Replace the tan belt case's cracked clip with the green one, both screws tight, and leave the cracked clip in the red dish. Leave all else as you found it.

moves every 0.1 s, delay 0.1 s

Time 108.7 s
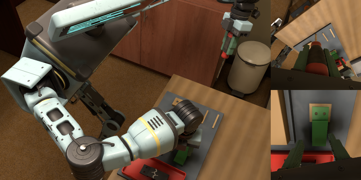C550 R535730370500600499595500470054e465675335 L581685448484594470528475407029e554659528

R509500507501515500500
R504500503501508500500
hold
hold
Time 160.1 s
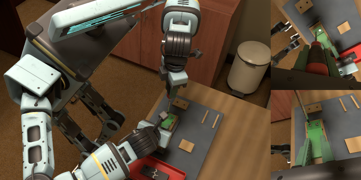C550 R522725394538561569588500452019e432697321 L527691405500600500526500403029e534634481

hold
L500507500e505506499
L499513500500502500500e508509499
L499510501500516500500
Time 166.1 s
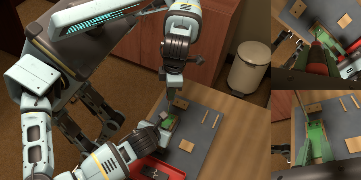C550 R522725394538561569588500452019e432697321 L526694405500600500493500400029e541643481

L501504500500559500500
L502504500500559500500
L502504500500557500500e504508499
L502504500500554500500e503505501
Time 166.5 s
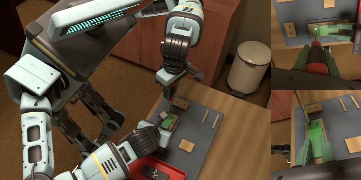C550 R522725394538561569588500452019e432697321 L527694405500600500420500441029e544650480

L501504500500555500500e505511499
L501504500500558500500e506515497
L502504499500560501500e505513498
L502504499500561501500
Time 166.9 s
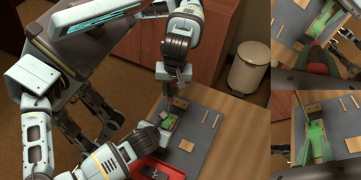C550 R522725394538561569588500452019e432697321 L527694406500600500402500520029e546653479

L501504499500561500500
L500504499500560500500
L500504499500560500500
L501504499500560501500
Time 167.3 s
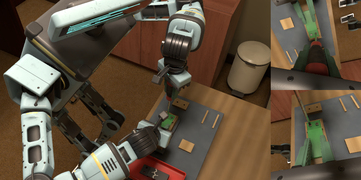C550 R522725394538561569588500452019e432697321 L527694405501600500455500589029e547658477

L501504499500560501500e502509497
L500504499500560501500
L499504499500561500500
L499504499500561500500
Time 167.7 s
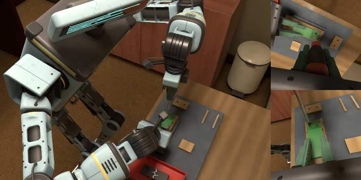C550 R522725394538561569588500452019e432697321 L527695405500600500541500591029e548662476

L500504500500560501500
L500504500501559501500
L499500500501543500500
L500495500
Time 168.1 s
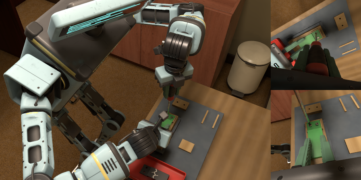C550 R522725394538561569588500452019e432697321 L527695405500600500596500528029e548666474

L500493500501493500500
L500496500500473500500
L501499500500457500500
L501500500500447500500
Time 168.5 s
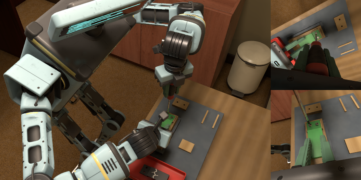C550 R522725394538561569588500452019e432697321 L527693405500600500589500546029e548665474

L501499500500442500500
L500499501500441500500
L500499501500441500500
L500500500500441500500
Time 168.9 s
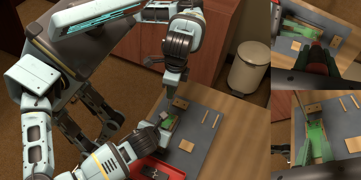C550 R522725394538561569588500452019e432697321 L527693405500600500522500598029e547662475

L501500500500440500500
L500500501500441500500
L500500501500441500500
L500499501500441500500
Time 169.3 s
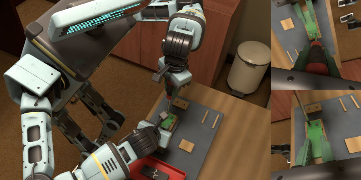C550 R522725394538561569588500452019e432697321 L527693405500600500438500578029e547659477

L500499500500440500500
L499500500500440500500e496486504
L499500500500441500500
L499499500500441499500
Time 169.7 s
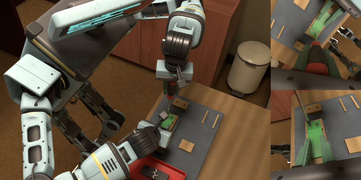C550 R522725394538561569588500452019e432697321 L527693406500600500400500500029e546655478

L500500500501440500500
L499500499500440500500
L500500499500441500500
L499499499500441500500e492484503
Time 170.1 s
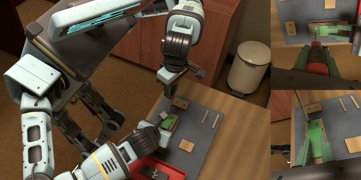C550 R522725394538561569588500452019e432697321 L527693405500600500438500422029e544649480

L500499499501440500500
L500499499501441500500
L500500500500458500500
L501500500500483500500
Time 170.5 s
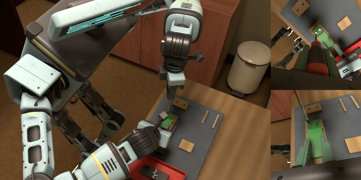C550 R522725394538561569588500452019e432697321 L527692405500600500519500402029e540643480

L501500500500496500500
L500500500
hold
hold
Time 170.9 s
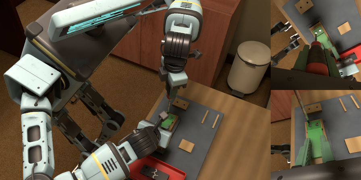C550 R522725394538561569588500452019e432697321 L527692405500600500527500404029e540642481

L500504500
L500510499500501500500
L500509500500512500500
L500504500500528500500
L500504500500543500500
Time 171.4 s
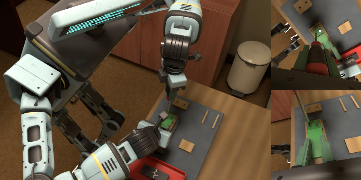C550 R522725394538561569588500452019e432697321 L527694405500600500520500402029e541643481

L500504501500554500500e507512499
L501504501500559501500e507513499
L501504501500560501500
L501504501500560500500
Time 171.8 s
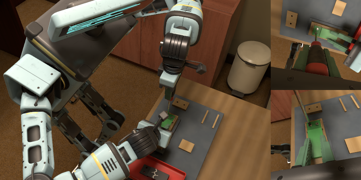C550 R522725394538561569588500452019e432697321 L527694405500600500448500414029e543648480

L501504501500560500500
L502504500500560501500
L502504500501561501500
L501504500500561500500e504511498
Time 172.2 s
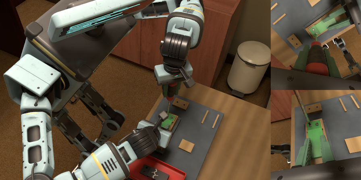C550 R522725394538561569588500452019e432697321 L527695406500600500401500487029e546654479

L501504500500560500500
L501504499500560500500
L501504499501560500500
L501504499501560500500
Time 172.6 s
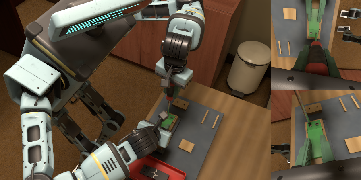C550 R522725394538561569588500452019e432697321 L527695406500600499428501569029e547659478

L501504499500561500500
L501504499500561501500e502509498
L501504498501560500500
L500504498501560500500
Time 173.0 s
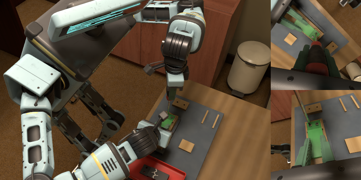C550 R522725394538561569588500452019e432697321 L528695405500600499509501600029e548663476

L500504499500560500500
L500504499500560500500
L499503499500560500500
L500500499501543500500e499501498
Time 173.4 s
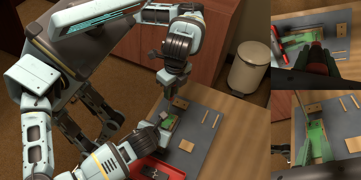C550 R522725394538561569588500452019e432697321 L527695405500600500584500555029e548666474

L500495500
L500493500500492500500e498490502
L501496500500473500500e499490504
L501499501500457500500
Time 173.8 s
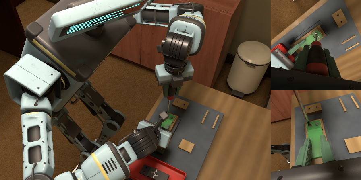C550 R522725394538561569588500452019e432697321 L527693405500600500596500527029e548665474

L501500501500447500500
L501499500500442500500
L501499500500441500500
L500500501500441500500
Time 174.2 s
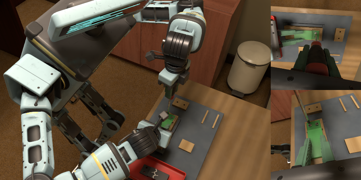C550 R522725394538561569588500452019e432697321 L528693405500600500553500585029e547662475

L500500501500441500500e498488505
L500499501500440500500
L500499501500440500500
L499500501500441500500
